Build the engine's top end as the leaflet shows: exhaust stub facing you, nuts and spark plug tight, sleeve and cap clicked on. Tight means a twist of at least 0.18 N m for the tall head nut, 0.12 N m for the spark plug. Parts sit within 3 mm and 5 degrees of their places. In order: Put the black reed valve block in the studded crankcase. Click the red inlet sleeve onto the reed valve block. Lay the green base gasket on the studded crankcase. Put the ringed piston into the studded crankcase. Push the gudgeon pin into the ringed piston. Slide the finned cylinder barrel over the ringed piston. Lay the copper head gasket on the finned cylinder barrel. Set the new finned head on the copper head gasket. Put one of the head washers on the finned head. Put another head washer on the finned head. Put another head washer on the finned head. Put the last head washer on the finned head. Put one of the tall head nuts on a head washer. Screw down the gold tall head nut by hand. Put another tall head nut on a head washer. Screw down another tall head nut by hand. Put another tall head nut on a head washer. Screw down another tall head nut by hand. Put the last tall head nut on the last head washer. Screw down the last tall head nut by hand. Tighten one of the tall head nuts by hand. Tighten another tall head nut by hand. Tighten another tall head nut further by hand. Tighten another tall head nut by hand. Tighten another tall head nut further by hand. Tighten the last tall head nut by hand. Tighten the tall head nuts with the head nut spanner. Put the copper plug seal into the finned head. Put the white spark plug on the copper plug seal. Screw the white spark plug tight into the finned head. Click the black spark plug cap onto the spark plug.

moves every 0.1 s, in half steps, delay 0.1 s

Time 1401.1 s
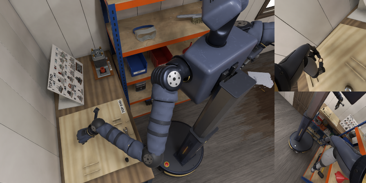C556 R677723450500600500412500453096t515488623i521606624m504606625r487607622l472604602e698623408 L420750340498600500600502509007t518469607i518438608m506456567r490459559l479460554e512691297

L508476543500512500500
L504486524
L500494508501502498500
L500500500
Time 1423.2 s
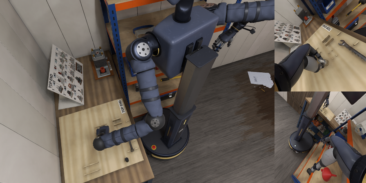C556 R648723490500600500412500453096t515488623i521606624m504606625r487607622l472604602e670623447 L447769346500600500516500401002t515467624i516444625m507457573r490460565l479461559e518694339

Lt501486495i502514495m500500497r500500497
Lm500500497r500500497l501499498
Lt502487496m500500497r500500497l500500498
hold
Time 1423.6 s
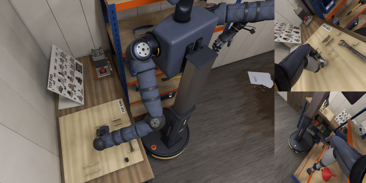C556 R648723490500600500412500453096t515488623i521606624m504606625r487607622l472604602e670623447 L447769346500600500516500401001t515466624i516444626m507456569r490460561l479461555e518694339

Lm500500497r500499497l500500498
hold
Lm500500497r500499498l500499498
hold
L500496500m500499498r499499499l500499499
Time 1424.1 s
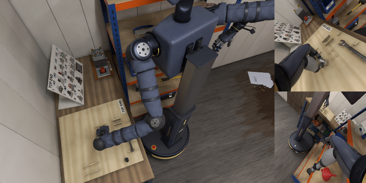C556 R648723490500600500412500453096t515488623i521606624m504606625r487607622l472604602e670623447 L447769346500600500516500401001t515466624i516444625m507456565r490459558l479460553e518694339

L500492498
L500488498
L500484500r500499499l500499499
L500480500
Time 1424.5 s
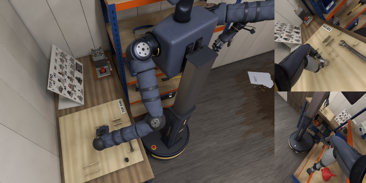C556 R648723490500600500412500453096t515488623i521606624m504606625r487607622l472604602e670623447 L447768346500600500516500401001t515466624i516444625m507455563r490458557l478459552e518693339

L500476500
L500472500
L500476500
hold
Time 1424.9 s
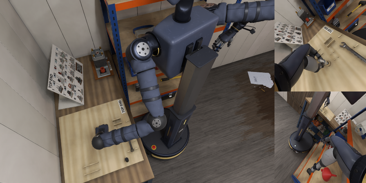C556 R648723490500600500412500453096t515488623i521606624m504606625r487607622l472604602e670623447 L447762346500600500516500401001t515466624i516444625m507455563r490458556l478458551e520691338

hold
L500500500
hold
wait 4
L488478519
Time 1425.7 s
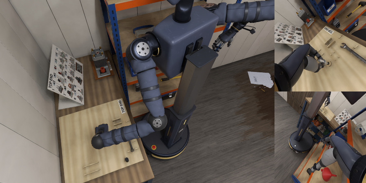C556 R648723490500600500412500453096t515488623i521606624m504606625r487607622l472604602e670623447 L447761346500600500516500401001t515466624i516444625m507455563r490458556l478458551e520690337

L476454538
L466440549
L464436556500498500500e482510504
L462434558e478524513
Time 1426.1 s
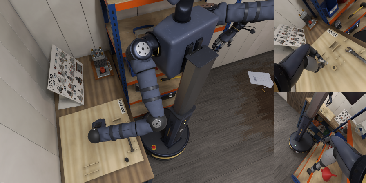C556 R648723490500600500412500453096t515488623i521606624m504606625r487607622l472604602e670623447 L443753353500600500516500401001t515466624i516444625m507455563r490458556l478458551e519689336

L463436562e471518507
L462440566
L464446572
L467456578
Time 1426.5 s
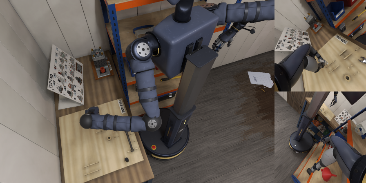C556 R648723490500600500412500453096t515488623i521606624m504606625r487607622l472604602e670623447 L434739366500600500517500402001t515466624i516444625m507455563r490458556l478458551e513693337

L468464583
L472470589
L474478590
L474482592
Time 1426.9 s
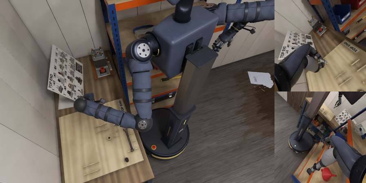C556 R648723490500600500412500453096t515488623i521606624m504606625r487607622l472604602e670623447 L427731384500600500517500402001t515466624i516444625m507455563r490458556l478458551e502695337

L474484592e436508515
L474486592e432504516
L476486592
L477486594
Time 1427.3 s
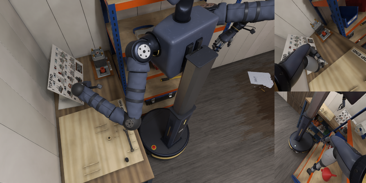C556 R648723490500600500412500453096t515488623i521606624m504606625r487607622l472604602e670623447 L421727404501600500517500401001t515466624i516444625m507455563r490458556l478458551e487697341

L477484594
L477486594
L481486593
L485486594500498500500
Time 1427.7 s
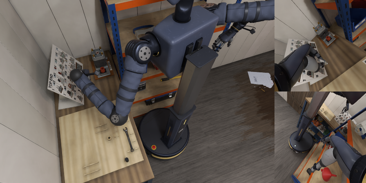C556 R648723490500600500412500453096t515488623i521606624m504606625r487607622l472604602e670623447 L416724425501600500517500401001t515466624i516444625m507455563r490458556l478458551e471698348

L487488595
L492488596502496501500e447508564
L496490596502494501500e457514570
L500490597502494500500
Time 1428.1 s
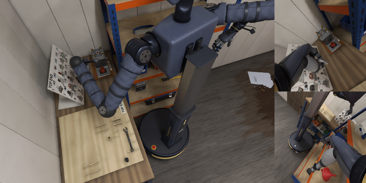C556 R648723490500600500412500453096t515488623i521606624m504606625r487607622l472604602e670623447 L413722443501600499518499402001t515466624i516444625m507455563r490458556l478458551e457698360

L502490598500494500500
L504492598500494502500
L506492597502494501500
L506494595502494500500
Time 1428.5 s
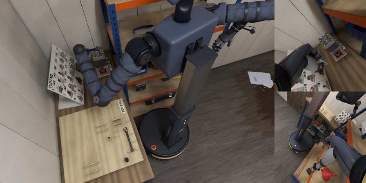C556 R648723490500600500412500453096t515488623i521606624m504606625r487607622l472604602e670623447 L413720467500600499523499403001t515466624i516444625m507455563r490458556l478458551e448700377

L506498597502494500500
L508500597
L507502593500498502500e505506589
L508504585
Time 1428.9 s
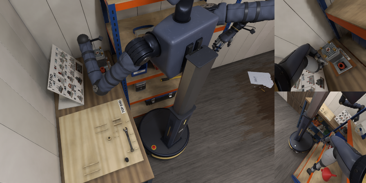C556 R648723490500600500412500453096t515488623i521606624m504606625r487607622l472604602e670623447 L414720488501600500527499404001t515466624i516444625m507455563r490458556l478458551e445702396

L509506574
L507506558
L506504542
L503502522
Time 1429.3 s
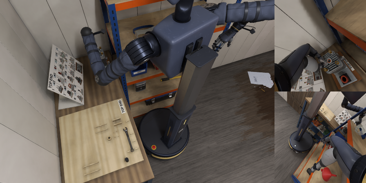C556 R648723490500600500412500453096t515488623i521606624m504606625r487607622l472604602e670623447 L415721504500600499528499404001t515466624i516444625m507455563r490458556l478458551e446701412

L501500506502500500500
hold
hold
hold
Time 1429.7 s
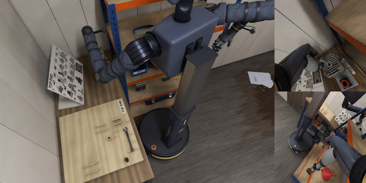C556 R648723490500600500412500453096t515488623i521606624m504606625r487607622l472604602e670623447 L415721507500600500528500404001t515466624i516444625m507455563r490458556l478458551e446701414

hold
hold
L498508499t503486496r500499500
L498518499
L498522499
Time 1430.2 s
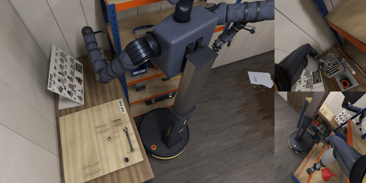C556 R648723490500600500412500453096t515488623i521606624m504606625r487607622l472604602e670623447 L415722507500600500528500404001t516466624i516444625m507455563r490457556l478458551e446701414

L500522500
L500522500
L500518500
L500510500
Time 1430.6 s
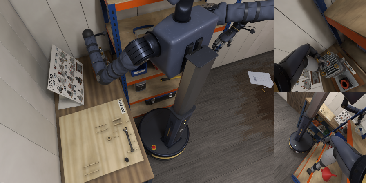C556 R648723490500600500412500453096t515488623i521606624m504606625r487607622l472604602e670623447 L415727507501600500528500404001t516466624i516444626m507455563r490457556l478458551e447702413

L500502500500500502500
hold
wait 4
L502500500
L502502500
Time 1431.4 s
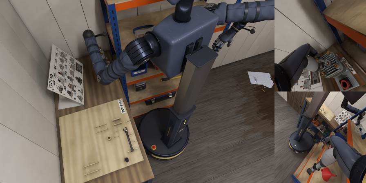C556 R648723490500600500412500453096t515488623i521606624m504606625r487607622l472604602e670623447 L415728507500600500528500404001t516466624i516444626m507455563r490457556l478458551e448703413

hold
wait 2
L500502500
L500504500
L500506500
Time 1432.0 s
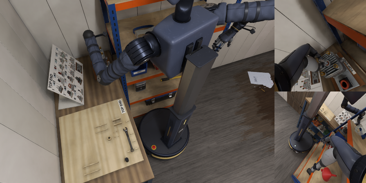C556 R648723490500600500412500453096t515488623i521606624m504606625r487607622l472604602e670623447 L415728507500600500528500404001t516466624i516444626m507455563r490457556l478458551e448703413

L500506498t501486496
L501506498
L500506500
L500506500
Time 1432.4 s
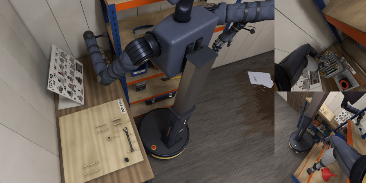C556 R648723490500600500412500453096t515488623i521606624m504606625r487607622l472604602e670623447 L415730507500600500528500404001t516466624i516444626m507455563r490457556l478458551e448703412

L500506500
L500506500
L500506500
L500506500
